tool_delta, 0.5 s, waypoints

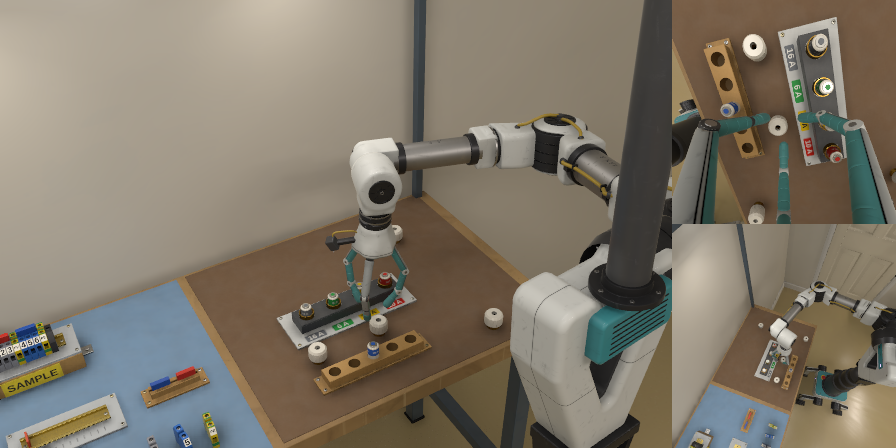R 20 1021 1127, -6 100 0, 25 2 97, 49, tips 0 -31 200, 27 15 200, -27 15 199. Base. Camera 1090, -3 59 81, 100 5 0

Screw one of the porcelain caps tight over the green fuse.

R485497510499494483501t500500500i500500500m499500501 B500500500
